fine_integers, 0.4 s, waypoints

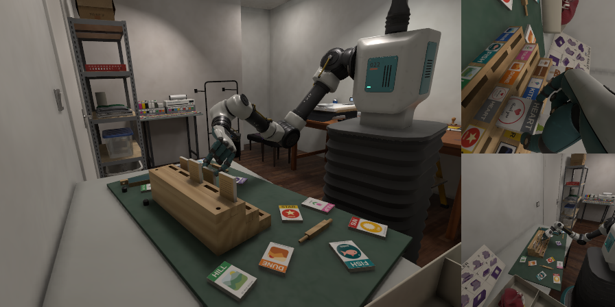R 591 -240 138, 73 1 -69, -2 100 0, 35, tips 15 12 124, 15 79 125, 6 45 63, -10 42 56, -22 42 51. Base. Camera 963 324 387, -59 -75 -29, -78 63 -4
59074,-24026,13839,-202,23265,27,3463,1523,1216,12410,1500,7868,12515,611,4490,6264,-1043,4208,5648,-2193,4174,5148,0,0,0

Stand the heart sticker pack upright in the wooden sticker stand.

57615,-24434,15823,204,23445,-29,4504,1500,487,12417,1491,8667,12521,611,4390,6764,-1043,4158,5948,-2143,4024,5348,25,7,1
